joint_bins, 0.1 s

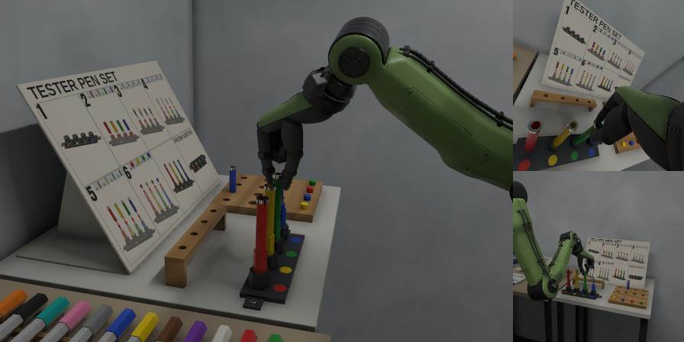R joints 1 18 126 -93 31, 454 -264 982, 3 -1 -100, 91 -42 3, 3, tips 14 34 125, 17 59 127, 7 44 75, -10 41 66. Torso joints 812. Camera 269 366 1208, 31 -90 -31, -94 -34 3

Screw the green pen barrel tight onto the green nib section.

128 128 128 128 128 11 128 123 129 127 133 129 128 128 128 128 128 128 128
